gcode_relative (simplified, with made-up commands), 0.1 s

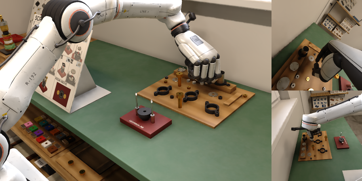R 780 -97 49, 0 -1 -100, -4 -100 1, 0, tips 24 52 155, 26 78 157, 9 62 97, -14 58 87, -30 57 79. Base. Camera -20 -633 566, 58 65 -49, 71 -70 -8

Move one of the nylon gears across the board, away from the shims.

G91 G1 X-15.5 Y-15.3 Z0.7 A0.0 B0.0 C0.7 S0.0
